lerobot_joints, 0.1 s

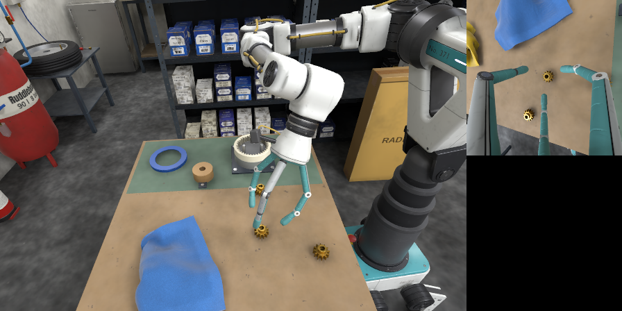R joints 90 21 -83 114 -118 81 41, 493 129 880, 39 29 -87, -51 -72 -47, 80, tips 0 -46 200, 40 23 200, -40 23 200. Torso joints 270. Base. Camera 579 491 1374, -5 -76 -65, -99 12 -6
{"j1.pos": 90.0, "j2.pos": 20.7, "j3.pos": -82.9, "j4.pos": 114.1, "j5.pos": -117.6, "j6.pos": 80.5, "j7.pos": 40.8, "grip.pos": 46, "thumb_x.pos": 0.0, "thumb_y.pos": -46.0, "thumb_z.pos": 199.7, "index_x.pos": 40.1, "index_y.pos": 23.1, "index_z.pos": 199.7, "middle_x.pos": -40.3, "middle_y.pos": 23.0, "middle_z.pos": 199.9, "t1.pos": 269.8, "forward.pos": 0.0, "left.pos": 0.0, "turn_left.pos": 0.0}

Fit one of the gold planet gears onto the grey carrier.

{"j1.pos": 90.3, "j2.pos": 19.5, "j3.pos": -82.8, "j4.pos": 111.6, "j5.pos": -115.2, "j6.pos": 81.5, "j7.pos": 39.2, "grip.pos": 44, "thumb_x.pos": 0.0, "thumb_y.pos": -43.0, "thumb_z.pos": 199.7, "index_x.pos": 37.1, "index_y.pos": 22.1, "index_z.pos": 199.7, "middle_x.pos": -37.3, "middle_y.pos": 22.1, "middle_z.pos": 199.9, "t1.pos": 269.8, "forward.pos": 0.0, "left.pos": 0.1, "turn_left.pos": 0.0}
